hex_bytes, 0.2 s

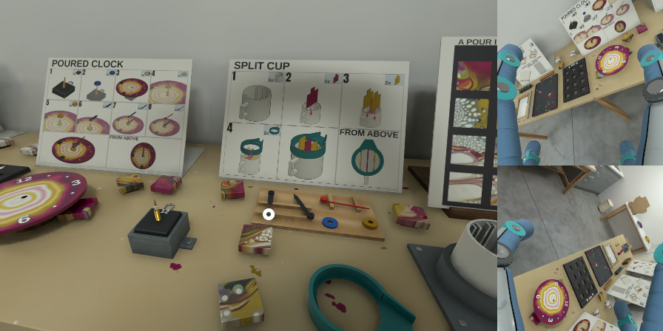R -165 -204 195, -88 39 -28, -35 -11 93, 111, tips 0 -62 123, 95 0 110, 0 62 124, -95 0 110. L -428 -225 -89, -9 47 88, 99 -7 14, 126, tips 0 73 123, 73 0 123, 0 -73 123, -73 0 123. Base. Head -34 27. Camera 1153, 0 45 89, 100 0 0

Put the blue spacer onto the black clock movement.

6137E87737E05ED63E3D08008317FC8008008008007A07FD800800800800800800800800800000800800800800800800800800800800800800800800800800800
